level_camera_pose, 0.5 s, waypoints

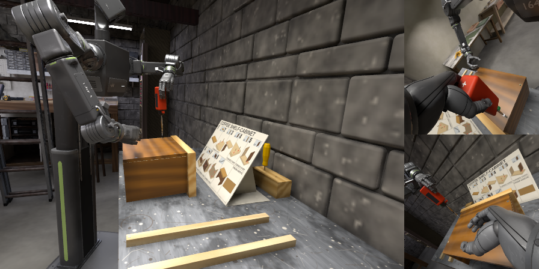R -267 158 814, -41 22 88, 91 13 39, 30, tips 12 18 104, 18 61 105, 3 61 106, -10 62 102, -23 63 92. L -182 31 1077, -2 100 -2, 9 2 100, 30, tips 36 -19 102, 15 -66 105, 4 -57 103, -9 -36 47, -18 -35 42. Base. Camera 406, 1 19 98, 100 -5 0
R433539454459522588591513539030t500500500i500500500m500500500r500500500l500500500 L454508519498600498509502600030t500500500i500500500m500500500r500500500l500500500 B500500500

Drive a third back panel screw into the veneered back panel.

Ri500501500m500501500 L455509519498600498509502600015t493472490i501515498m500510496
